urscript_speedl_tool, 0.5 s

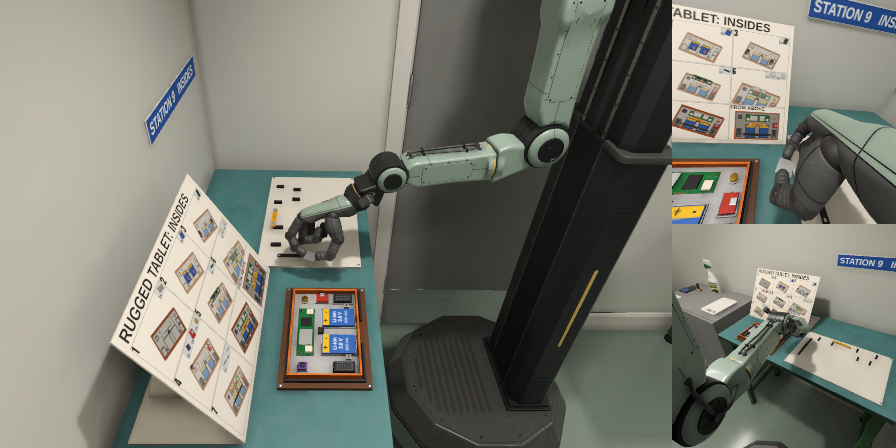R -41 707 790, -20 89 -41, -93 -4 36, 9, tips 22 35 129, 24 75 131, 8 53 76, -14 51 68. Camera 761, 2 61 79, 100 -3 0

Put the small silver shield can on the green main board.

speedl(in_tool([0.172, -0.072, 0.111, 0.29, 0.04, -0.61]), a=5)
rq_move(255)
set_thumb([0.002, 0.000, -0.001])
set_index([0.000, 0.000, 0.000])
set_middle([0.000, 0.002, -0.002])
set_ring([0.000, 0.002, -0.002])
